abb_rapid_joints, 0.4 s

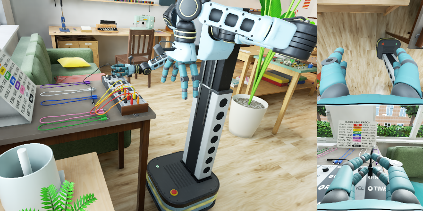R joints -48 21 16 105 8 30 107, 371 -401 94, 100 0 1, 0 -100 4, 0, tips 19 -6 132, 19 10 132, -19 11 131, -19 -10 131. L joints 90 88 -78 122 -83 101 -55, 367 362 291, 0 0 -100, 0 -100 0, 112, tips 19 66 131, 19 -66 131, -19 -66 131, -19 66 131. Torso joints 758. Base. Camera 699 867 525, -42 -79 -46, -90 43 8
T_ROB_R: MoveAbsJ [-48.0,20.9,16.1,104.6,7.9,30.2,106.8], vmax, fine, tool0;
T_ROB_R: g_MoveTo 0.0;
T_ROB_R: Set_thumb [18.7,-6.1,132.4];
T_ROB_R: Set_index [18.6,10.0,132.1];
T_ROB_R: Set_middle [-18.6,11.4,130.8];
T_ROB_R: Set_ring [-18.6,-10.2,130.5];
T_ROB_L: MoveAbsJ [90.1,88.2,-77.5,122.5,-83.1,100.6,-55.1], vmax, fine, tool0;
T_ROB_L: g_MoveTo 111.7;
T_ROB_L: Set_thumb [18.6,66.1,131.0];
T_ROB_L: Set_index [18.6,-66.1,131.0];
T_ROB_L: Set_middle [-18.6,-66.1,131.0];
T_ROB_L: Set_ring [-18.6,66.1,131.0];
Set_torso [758.2];
Set_base [0.0,0.0,0.0];

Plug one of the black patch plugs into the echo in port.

T_ROB_R: MoveAbsJ [-47.6,20.7,15.8,104.5,7.9,30.1,106.6], vmax, fine, tool0;
T_ROB_R: g_MoveTo 0.5;
T_ROB_R: Set_thumb [18.8,17.7,118.3];
T_ROB_R: Set_index [18.6,-23.5,110.3];
T_ROB_R: Set_middle [-18.6,-19.1,111.9];
T_ROB_R: Set_ring [-18.6,19.6,112.5];
Set_base [-0.1,-0.1,0.0];
